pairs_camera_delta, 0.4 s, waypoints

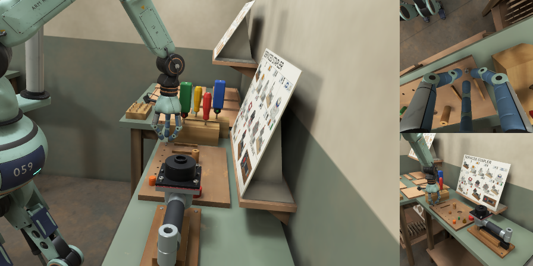R -118 9 1074, -9 93 36, 84 -13 53, 20, tips 0 -18 146, 15 9 146, -16 9 147. Base. Camera 466, 8 -93 -37

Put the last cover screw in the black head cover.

position x=-2 y=+21 z=+8 grip=+1 thumb thumb_x=+0 thumb_y=+0 thumb_z=+0 index index_x=+1 index_y=+1 index_z=+0 middle middle_x=+0 middle_y=+0 middle_z=+0 | base forward=+0 left=+0 turn_left=+0.0
